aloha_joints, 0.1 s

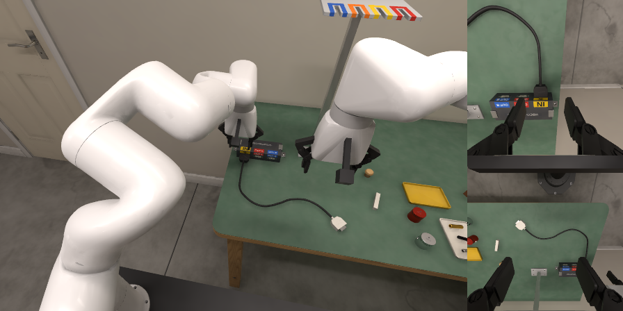R joints 57 -23 -19 119 -8 84 -140, 368 -134 1088, 0 0 -100, 0 100 0, 89. L joints 68 30 -55 95 26 70 -173, 575 103 941, -1 1 -100, 1 100 1, 59. Camera -23 15 1507, 68 13 -72, 18 -98 0
[1.193, 0.524, -0.967, 1.657, 0.447, 1.213, -3.026, 0.66, 0.992, -0.409, -0.335, 2.068, -0.132, 1.462, -2.444, 1.00]

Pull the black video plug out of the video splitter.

[1.078, 0.608, -0.836, 1.628, 0.485, 1.125, -3.032, 0.66, 0.992, -0.409, -0.334, 2.068, -0.132, 1.463, -2.444, 1.00]
